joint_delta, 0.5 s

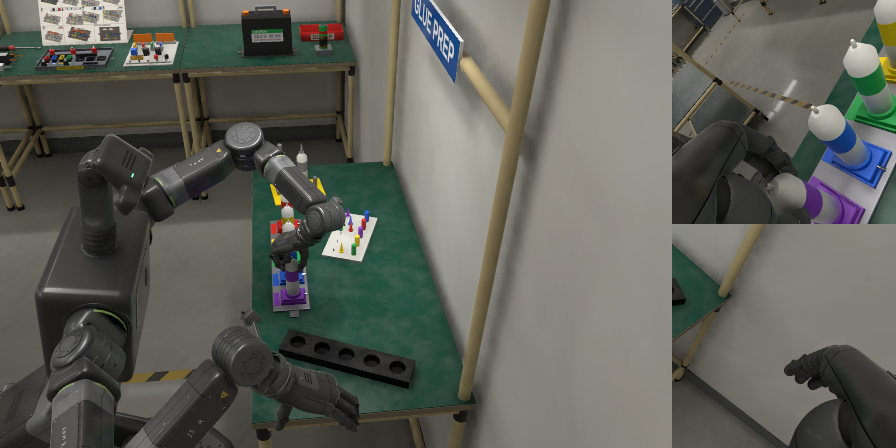R joints 127 81 -87 115 89 -83 29, 450 -370 1022, 0 0 -100, 100 9 0, 96, tips 15 -12 123, 21 106 124, 4 106 125, -13 107 122, -28 104 102. L joints 116 31 -111 93 121 -110 -152, 432 202 868, 0 0 -100, 86 -50 0, 26, tips 19 -26 124, 24 -67 125, 6 -66 125, -10 -43 56, -22 -42 51. Torso joints 179. Base. Camera 418 -1005 1898, 8 80 -60, 99 -11 0

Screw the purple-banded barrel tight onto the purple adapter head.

R500499500499500500500500 L500496505511478489467487t500501500i500499500m499499500r500500501l500500500 B500500500
